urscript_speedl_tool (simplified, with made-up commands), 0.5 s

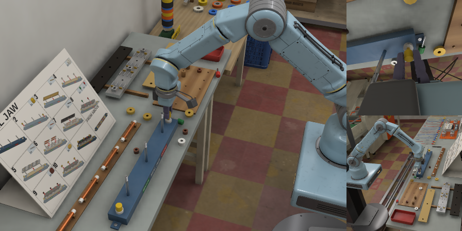R -23 935 1075, 0 100 0, 33 0 94, 17. Base. Camera 1003, 0 66 75, 100 0 0

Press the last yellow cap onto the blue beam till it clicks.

speedl(in_tool([0.000, 0.002, 0.028, 0.00, 0.00, 0.00]), a=5)
rq_move(224)
set_base([0.000, 0.000, 0.000])
